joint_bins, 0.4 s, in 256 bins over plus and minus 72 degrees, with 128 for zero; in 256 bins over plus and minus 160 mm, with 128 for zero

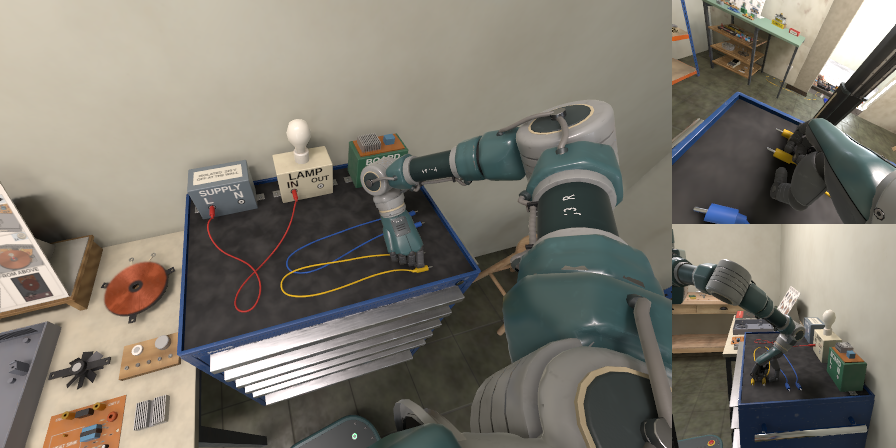R joints 89 54 -126 85 -73 91 42, 389 -366 958, -6 -26 -96, -98 19 1, 12, tips 17 28 106, 17 66 107, 7 44 74, -10 40 66, -21 39 60. Torso joints 851. Base. Head -25 52. Camera 123 -37 1566, 56 -26 -79, -42 -91 0

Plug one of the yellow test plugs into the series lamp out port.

124 129 133 127 125 130 128 34 128 128 128 128 128 128 128 128 128 128 128 128 128 128 128 128 128 128 128 128 128
